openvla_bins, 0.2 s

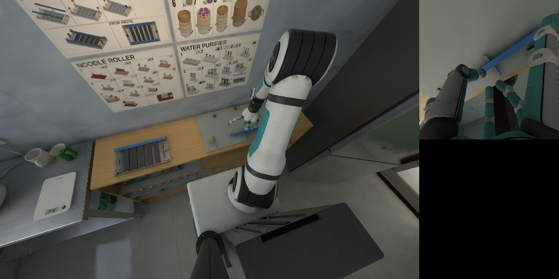R 240 -91 907, -2 52 85, 30 82 -49, 28, tips 0 -22 147, 111 -36 131, 13 18 147, -13 18 147, -113 -37 129. Base. Camera 1631, 0 -51 -86

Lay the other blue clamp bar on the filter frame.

159 128 146 127 126 129 46 128 128 128 128 128 128 128 128 128 128 128 128 128 128 128 128 128 128
